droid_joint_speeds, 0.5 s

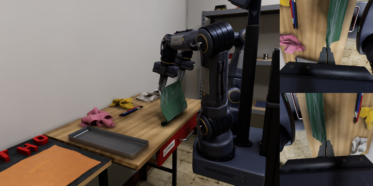R joints -27 -4 10 107 -24 78 -52, 337 -133 1000, 24 1 -97, 97 1 24, 2. L joints -39 -3 1 107 -25 79 -46, 333 119 998, 24 1 -97, -97 -2 -24, 2. Torso joints 358. Base. Camera -106 1013 1219, 52 -82 -24, -85 -53 -3

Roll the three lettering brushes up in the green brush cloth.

[0.15, 0.36, -0.14, -0.08, -0.02, -0.28, -0.14, 0.97, 0.18, 0.35, -0.15, -0.07, 0.02, -0.30, -0.19, 0.97, 0.000, 0.000, 0.000, 0.000]
